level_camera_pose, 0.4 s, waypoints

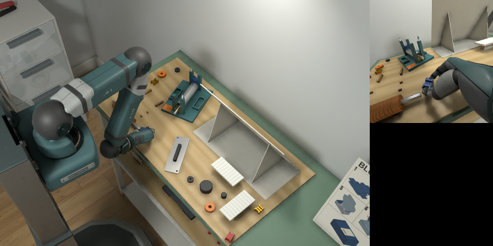R -198 1426 1091, -3 64 77, 100 0 4, 11, tips 15 28 124, 15 65 125, 6 44 70. Base. Camera 1467, -2 78 62, 100 2 0
R451856523497564577600500504011t500500500i500500500m500500500 B500500500

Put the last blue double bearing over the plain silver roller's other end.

R451856523497564577600500504018t500494500i500506500
